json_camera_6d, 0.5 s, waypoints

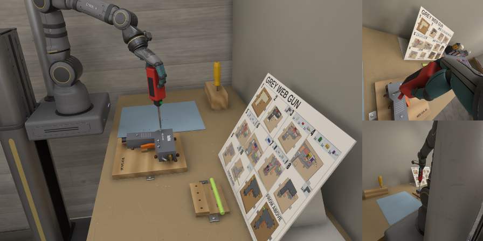R -81 -123 1012, 7 89 45, 69 29 -67, 36, tips 12 17 105, 17 66 105, 4 66 106. Base. Camera 535, -6 -91 -42
{"arm": {"position": [-0.081, -0.123, 1.012], "rotation": [0.725, -0.356, 0.590, 0.686, 0.289, -0.668], "gripper": 0.036, "thumb": [0.012, 0.017, 0.105], "index": [0.017, 0.066, 0.105], "middle": [0.004, 0.066, 0.106]}, "base": [0.000, 0.000, 0.000]}

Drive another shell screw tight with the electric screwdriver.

{"arm": {"position": [-0.082, -0.119, 1.014], "rotation": [0.726, -0.345, 0.595, 0.685, 0.289, -0.668], "gripper": 0.020, "thumb": [0.014, 0.051, 0.092], "index": [0.018, 0.049, 0.102], "middle": [0.004, 0.050, 0.101]}, "base": [0.000, 0.000, 0.000]}
